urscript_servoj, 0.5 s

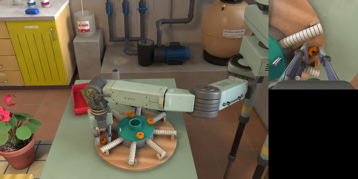R joints -57 108 97 74 71 89 55, 800 203 38, 0 0 -100, 94 33 0, 27. Torso joints 608. Base. Camera 626 929 775, 5 -83 -56, -100 -4 -2
servoj([-0.9896, 1.8812, 1.6932, 1.2846, 1.2364, 1.5450, 0.9610])
rq_move(197)
set_torso([0.608])
set_base([0.000, 0.000, 0.0000])

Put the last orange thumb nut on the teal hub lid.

servoj([-0.9875, 1.8983, 1.6805, 1.2720, 1.2239, 1.5657, 0.9670])
rq_move(208)
